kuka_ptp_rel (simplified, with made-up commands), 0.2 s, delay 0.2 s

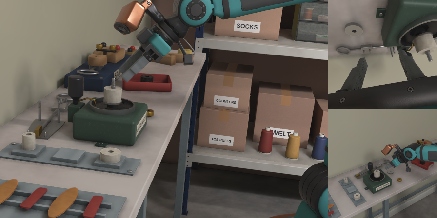R joints -42 -14 118 2 32 -2, 507 400 122, 50 47 -73, -68 73 0, 62. Camera -197 1373 414, 49 -82 -30, -84 -53 7

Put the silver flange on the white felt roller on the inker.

PTP_REL {A1 1.04, A2 1.61, A3 0.87, A4 -1.37, A5 -2.16, A6 1.79}
